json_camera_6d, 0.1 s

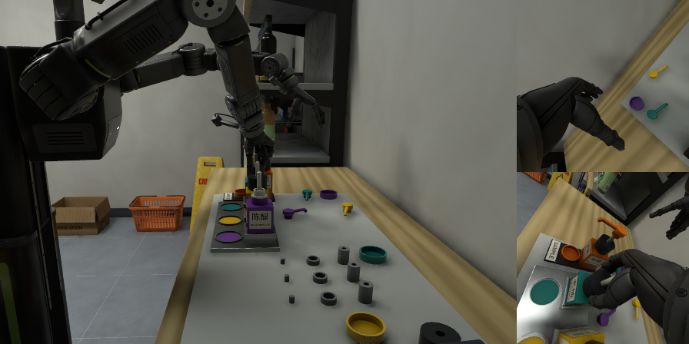R -8 -11 981, -1 98 22, 41 -20 89, 41, tips 12 12 104, 20 65 105, 6 66 105, -8 35 48, -18 34 43. L 144 -148 1130, 0 97 24, -98 -4 18, 81, tips 13 10 103, 18 -89 104, 3 -90 105, -11 -90 102, -24 -88 86. Base. Camera 1217, 0 -97 -24
{"right": {"position": [-0.008, -0.011, 0.981], "rotation": [-0.913, -0.101, 0.396, 0.409, -0.195, 0.892], "gripper": 0.041, "thumb": [0.012, 0.012, 0.104], "index": [0.020, 0.065, 0.105], "middle": [0.006, 0.066, 0.105], "ring": [-0.008, 0.035, 0.048], "little": [-0.018, 0.034, 0.043]}, "left": {"position": [0.144, -0.148, 1.130], "rotation": [-0.187, 0.235, -0.954, -0.982, -0.043, 0.182], "gripper": 0.081, "thumb": [0.013, 0.010, 0.103], "index": [0.018, -0.089, 0.104], "middle": [0.003, -0.090, 0.105], "ring": [-0.011, -0.090, 0.102], "little": [-0.024, -0.088, 0.086]}, "base": [0.000, 0.000, 0.000]}

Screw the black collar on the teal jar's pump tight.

{"right": {"position": [-0.005, -0.011, 0.980], "rotation": [-0.593, -0.185, 0.784, 0.805, -0.129, 0.579], "gripper": 0.026, "thumb": [0.014, 0.026, 0.102], "index": [0.019, 0.058, 0.104], "middle": [0.006, 0.057, 0.103], "ring": [-0.008, 0.035, 0.047], "little": [-0.018, 0.034, 0.043]}, "left": {"position": [0.144, -0.147, 1.128], "rotation": [-0.187, 0.235, -0.954, -0.982, -0.044, 0.181], "gripper": 0.081, "thumb": [0.013, 0.010, 0.103], "index": [0.018, -0.089, 0.104], "middle": [0.003, -0.090, 0.105], "ring": [-0.011, -0.090, 0.102], "little": [-0.024, -0.088, 0.086]}, "base": [0.000, 0.000, 0.000]}
